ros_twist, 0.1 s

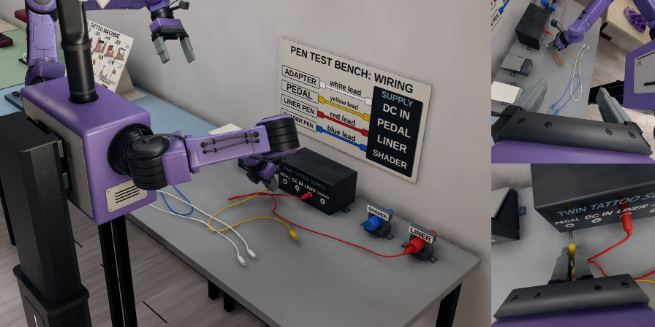R 579 -103 51, 53 5 -85, 4 -100 -3, 13. L 469 207 406, -11 -66 -74, -97 -11 24, 94. Base. Camera -532 -1237 1023, 58 65 -49, 75 -66 0

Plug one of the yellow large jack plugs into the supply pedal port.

right_twist: {linear: {x: 0.021, y: -0.003, z: -0.001}, angular: {x: 0.00, y: 0.00, z: 0.00}}
right_gripper: {position: 0.000}
left_twist: {linear: {x: 0.000, y: 0.000, z: 0.000}, angular: {x: 0.00, y: 0.00, z: 0.00}}
left_gripper: {position: 0.094}
cmd_vel: {linear: {x: 0.000, y: 0.000}, angular: {z: 0.00}}
